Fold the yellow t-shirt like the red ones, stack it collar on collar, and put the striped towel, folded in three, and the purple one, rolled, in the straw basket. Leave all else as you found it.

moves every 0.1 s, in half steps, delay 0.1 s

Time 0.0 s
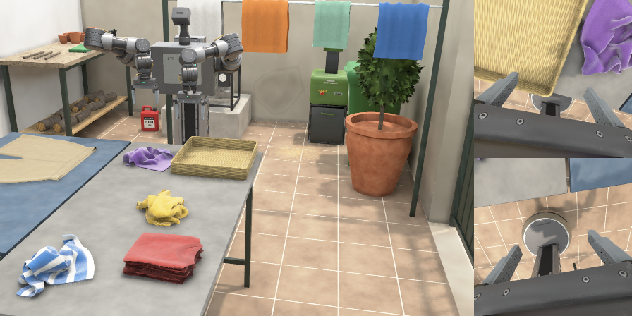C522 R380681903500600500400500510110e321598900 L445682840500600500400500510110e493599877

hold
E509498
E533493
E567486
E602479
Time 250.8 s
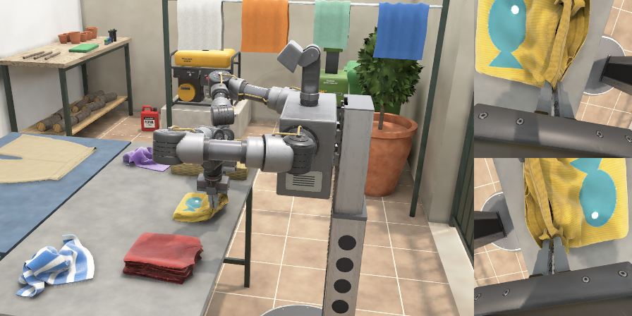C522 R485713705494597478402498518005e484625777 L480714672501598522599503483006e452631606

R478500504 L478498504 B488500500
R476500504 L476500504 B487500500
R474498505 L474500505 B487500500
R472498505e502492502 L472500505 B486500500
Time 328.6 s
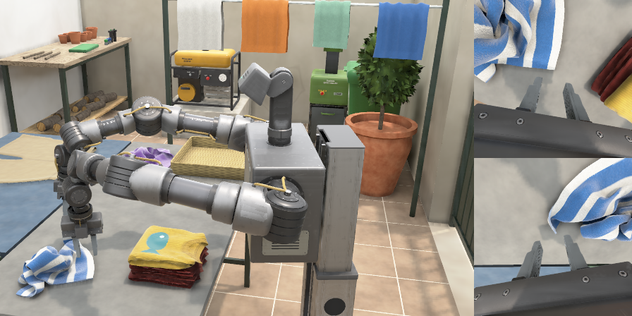C522 R360704629489599499513500401037e428622644 L390709579502600508598497520036e435626535

R490554498502490500500 L495558520
R494560498500496500500 L497558514
R496564498 L498554510
R498558500 L498546504
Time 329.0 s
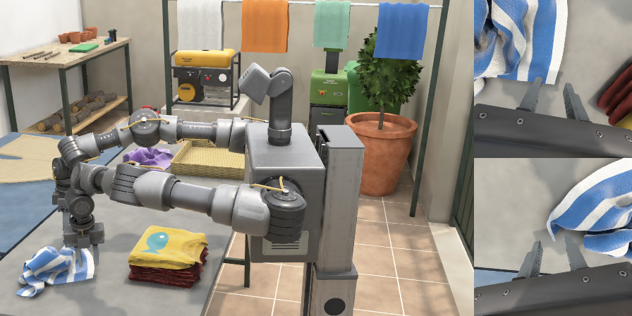C522 R359716629489599498521501402037e427632641 L390721582501600507598497521036e437635541

R500548500 L500534502
R500532500 L500520500
R500520500 L500510500
R500508498
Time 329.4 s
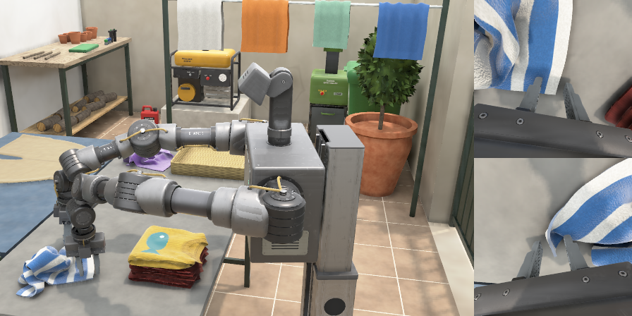C522 R359725629489599498521501402037e427638640 L389727583501600507598498520036e437639543

hold
R500500500
hold
R500500500500500500463
hold
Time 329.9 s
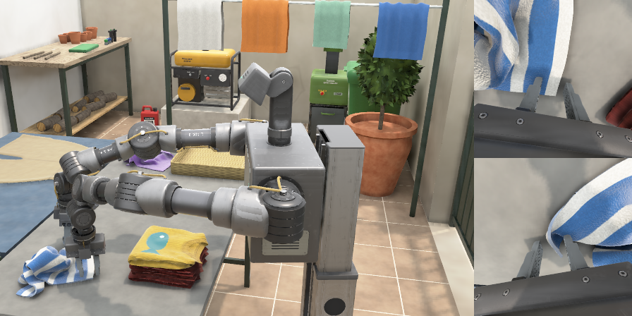C522 R359726629489599498521501402037e427638639 L389727583501600507598498520036e437639543

hold
hold
hold
hold
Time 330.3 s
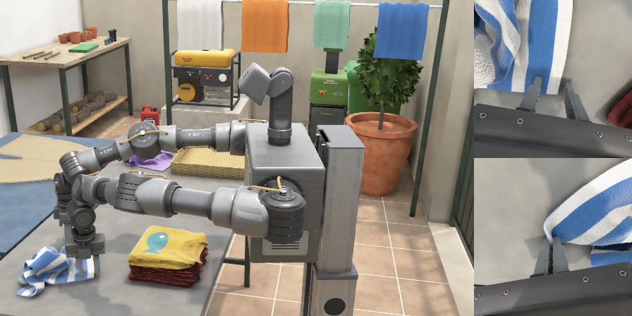C522 R359726629489599498521501402003e427638639 L389727583501600507598498521036e437639543

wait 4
L502502500
L502504500
L500506500
L500506500
L500506500
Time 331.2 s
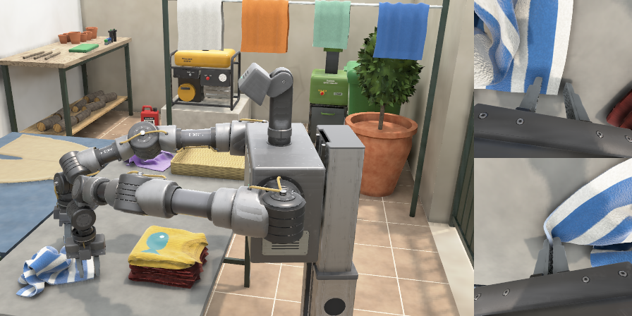C522 R359726629489599498521501402003e427638639 L389728583501600507598498521036e437640543

L500506500
hold
hold
L500506500500500498488
hold
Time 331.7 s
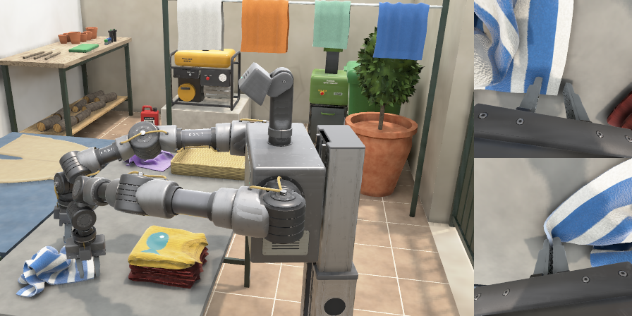C522 R359726629489599498521501402003e427638639 L389728583501600507598498521036e438640544

hold
L502504500500500500497
hold
L502506500
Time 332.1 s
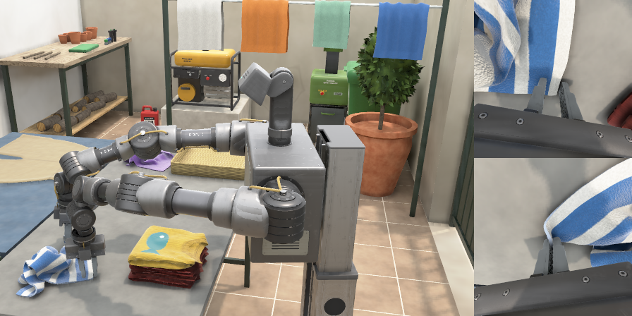C522 R359726629489599498521501402003e427638639 L389728583500600507598498521023e438640544

L502506500500500498490
hold
L504506500500500498497
hold
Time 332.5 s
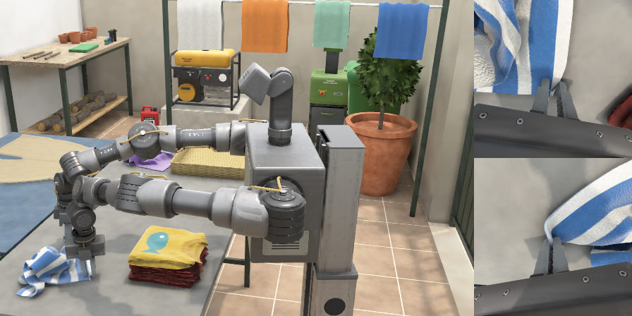C522 R359726629489599498521501402003e427638639 L389728583501600507598498521012e438640544

L502504498500500498494
L502506498500500498494
hold
hold
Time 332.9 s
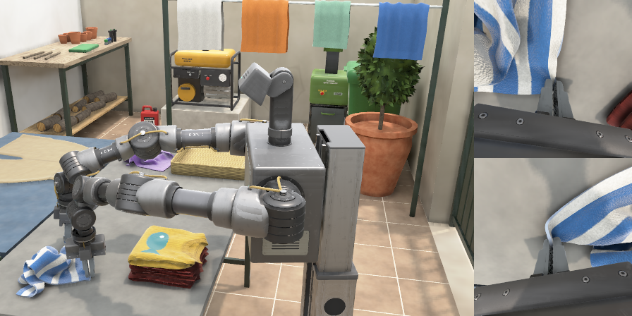C522 R359726629489599498521501402003e427638639 L389728583501600507598497521004e438640544

hold
L500504500
hold
L500506498
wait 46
R500492502500504500500 L500498498
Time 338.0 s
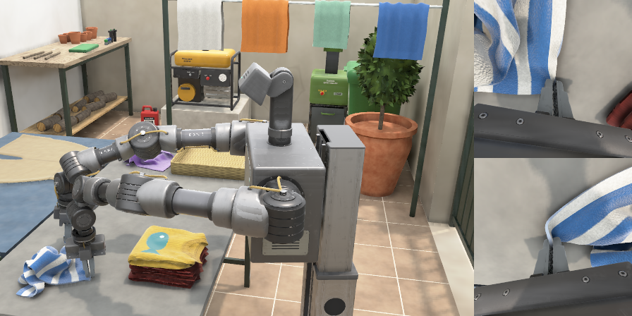C522 R359726629489599498521501402003e427638639 L389728583501600507598497521004e438640544

R502482502498508500500 L500488496502500502500
R504464504496516502500 L498468494504500502500
R506448504496524502500 L498448492506500502500
R510432504494530502500 L498432492506502502500
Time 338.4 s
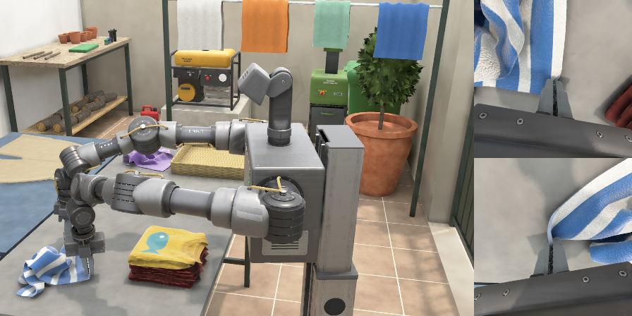C522 R359719629488599498510499401003e427632644 L389723582500600509598498521003e436635538

R512424504492534502500 L498424490506502502500
R512422502492534502500 L496420488506500500500
R512424500492536502500 L496420490508500500500
R512424498492536502500 L494422488506500502500
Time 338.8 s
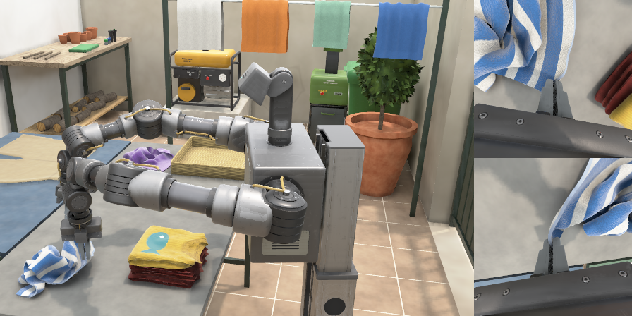C522 R361703630485599495486493401003e429622653 L388706580499599514598498520003e434625530

R512424498490536502500 L495422486506502506500
R514426497490534502500 L497424486504502506500
R514428497488534502500 L495424486504502506500
R516430495488534502500e517452525 L493424486504502506500e511446476
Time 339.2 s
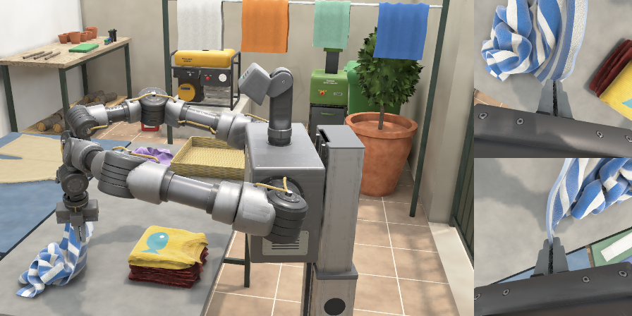C522 R364688629482598492462486409003e432613660 L387690577495598517598502519003e435615522

R516428495488534502500e521444521 L493424486504502506500e513440478
R518426495490534502500e523444517 L493422484504502504500e517438481
R518426495490534502500e523448515 L495422484504502504500e517444483
R516426495490534502500e524450513 L493422484504502506500
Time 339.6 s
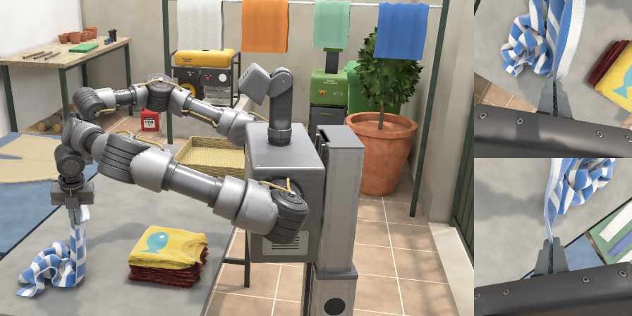C522 R367673628478597490441479422003e437602664 L386674574491598520598505518003e438602518

R516426495488534502500e526448511 L493422484504502506500
R516424495488534502500e528448507 L495420486504504506500
R516420495488534502500e530446503 L497416484504502506500e526448489
R516418495488532500500e528450499 L499414484502502508500e530440493
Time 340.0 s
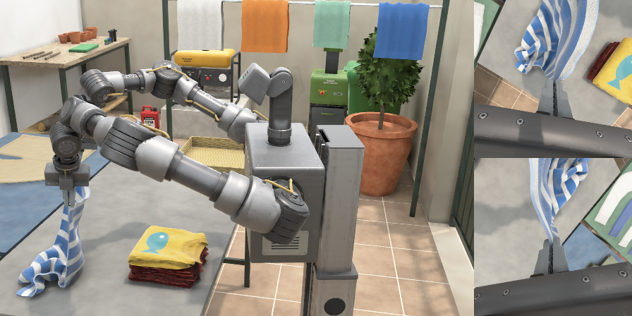C522 R370657627474596488425472441003e443591666 L384658571487597523598509516003e442593515

R518416493488530500500e528450495 L499412484500502510500e534442497
R516414493488528500500e532450493 L499414486498502512500
R516412495486528499500e534448489 L499412486496502512500
R514410495486526499500e535448485 L497410486495502514500
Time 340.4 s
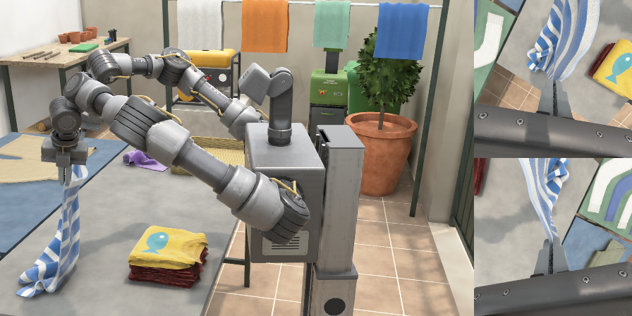C522 R374639626471595485414468460003e449581665 L384640567480596522597517515003e449581516

R516408495486526499500e533452481 L499408486497502514500
R516408495488526500500e535452475 L499408486498502512500e543450518
R514406493488528500500e533454469 L499408484496502512500
R514402493488528500500e535454461 L499402486496502512500
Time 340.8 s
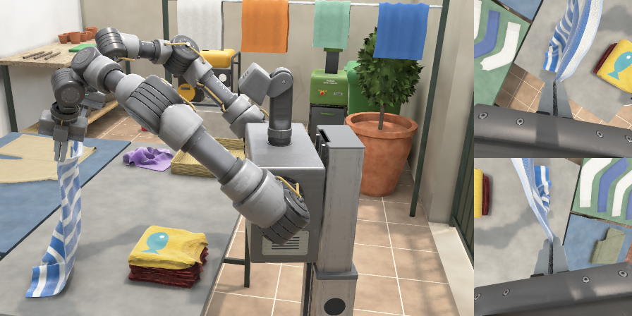C522 R377620625468593482408465480003e456570660 L383620564472594520596526512003e458571520

R516404493488528500500e536458455 L499404486498500512500
R514412495488524500500e530466453 L498412488498502512500
R512424494490520500500e526472455 L498426488498502510500
R506444494494516500500e521482465 L498446492498500508500
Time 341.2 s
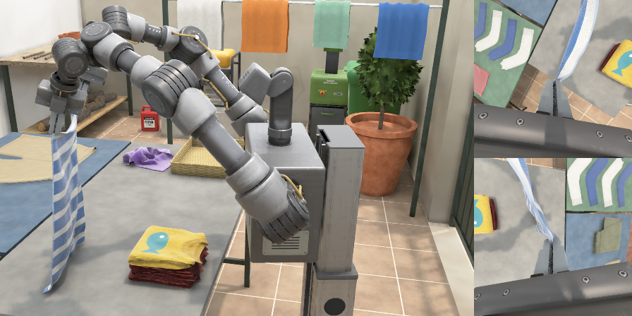C522 R380602623465592480407464499003e463563651 L383602562465592519593534511003e465566528

R502464496496510500500 L498466496
R500484500 L498486498500500502500
hold
L500500500
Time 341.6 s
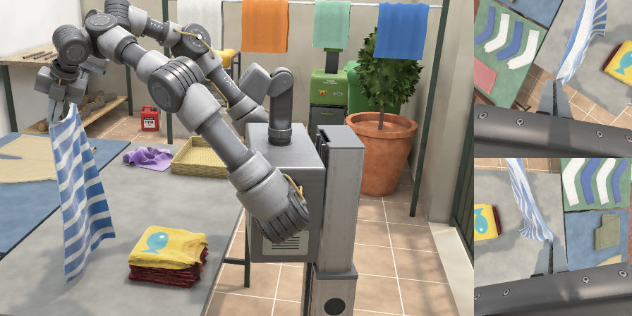C522 R380597623465591479407465504003e464561647 L383598561463591518593536511003e466565530

hold
R502500500500502502500
hold
hold
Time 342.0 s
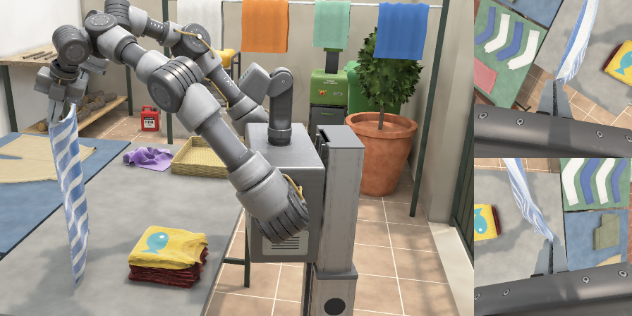C522 R380597623464591480407464505003e464561648 L383598561463591518593536511003e467565530

hold
hold
hold
hold
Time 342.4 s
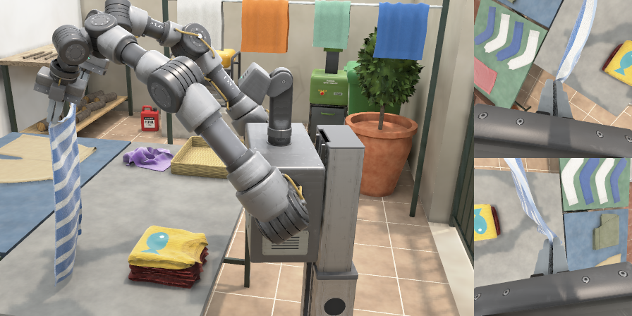C522 R380597623464591480407464505003e464561648 L383598561463591518593536511003e467565530

hold
hold
hold
hold
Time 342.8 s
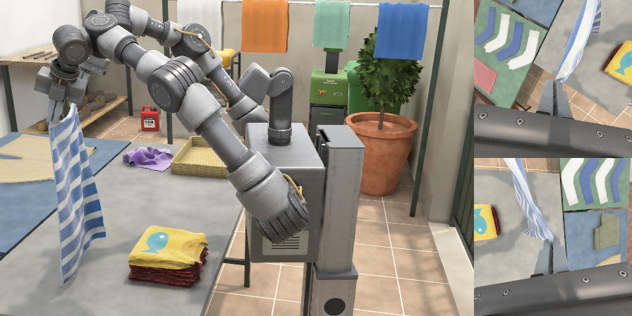C522 R380597623464591480407464505003e464561648 L383598561463591518593536511003e467565530

hold
hold
hold
hold
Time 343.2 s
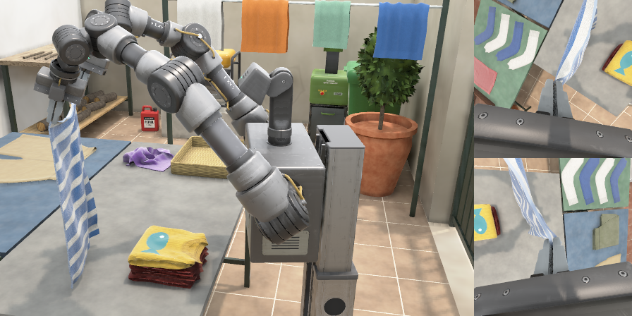C522 R380597623464591480407464505003e464561648 L383598561463591518593536511003e467565530

hold
hold
hold
hold
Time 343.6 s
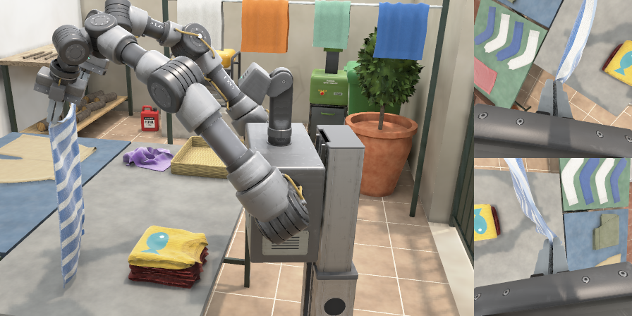C522 R380597623464591480407464505003e464561648 L383598561463591518593536511003e467565530

hold
hold
hold
hold
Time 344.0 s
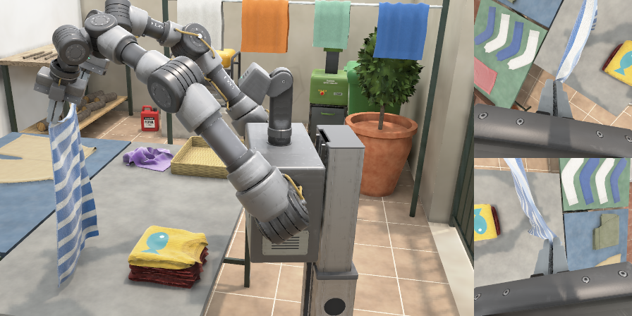C522 R380597623464591480407464505003e464561648 L383598561463591518593536511003e467565530

hold
hold
hold
hold
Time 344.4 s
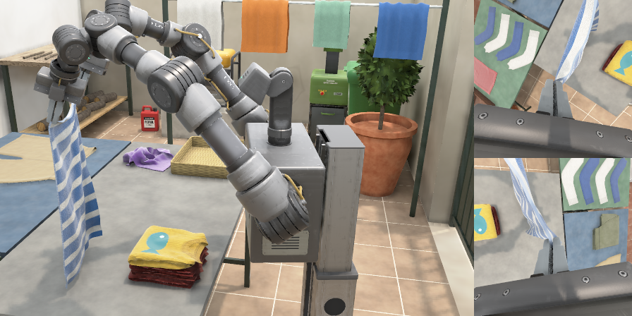C522 R380597623464591480407464505003e464561648 L383598561463591518593536511003e467565530

hold
hold
hold
hold
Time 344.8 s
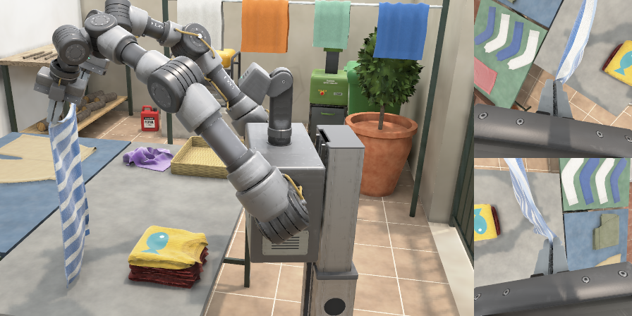C522 R380597623464591480407464505003e464561648 L383598561463591518593536511003e467565530

hold
hold
hold
hold
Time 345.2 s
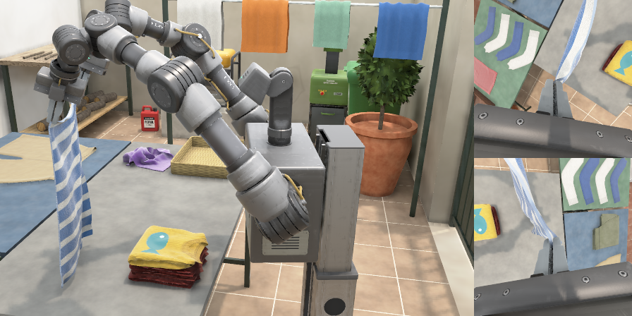C522 R380597623464591480407464505003e464561648 L383598561463591518593536511003e467565530

hold
hold
hold
hold
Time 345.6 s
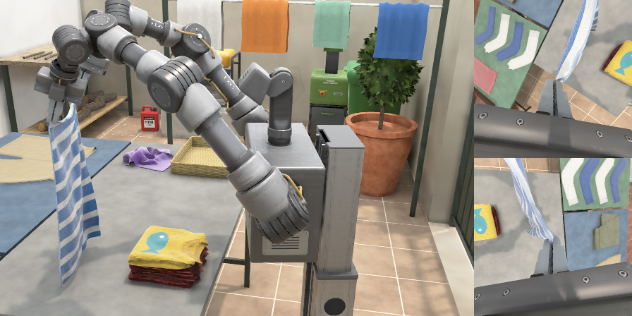C522 R380597623464591480407464505003e464561648 L383598561463591518593536511003e467565530

hold
hold
hold
hold
